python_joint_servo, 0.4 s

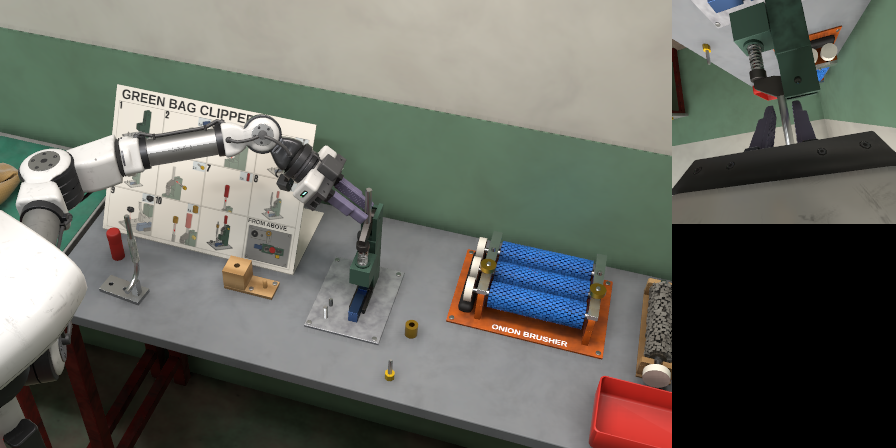R joints -47 88 86 92 -122 -47 42, 840 -168 216, 22 -81 -55, 96 27 0, 24. Torso joints 603. Base. Camera -159 -794 1291, 60 41 -69, 57 -82 1
arm.servo_j([-0.822, 1.533, 1.495, 1.608, -2.137, -0.818, 0.735])
arm.gripper.move(0.024)
torso.move(0.603)
base.move(0.000, 0.000, 0.000)

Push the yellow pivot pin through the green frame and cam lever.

arm.servo_j([-0.850, 1.612, 1.419, 1.623, -2.156, -0.901, 0.720])
arm.gripper.move(0.036)
torso.move(0.607)
